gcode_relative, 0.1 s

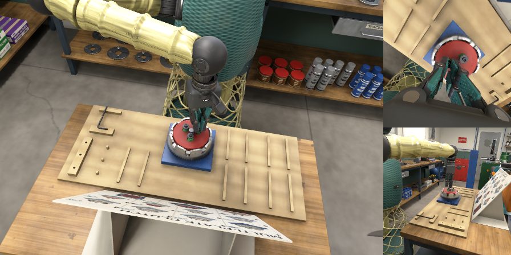R 642 50 125, 0 -1 -100, 49 -87 0, 8. Camera 1171 104 752, -62 -8 -78, -23 97 8

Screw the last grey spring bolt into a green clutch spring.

G91 G1 X-0.1 Y0.5 Z0.0 A0.0 B0.0 C-4.5 S0.1
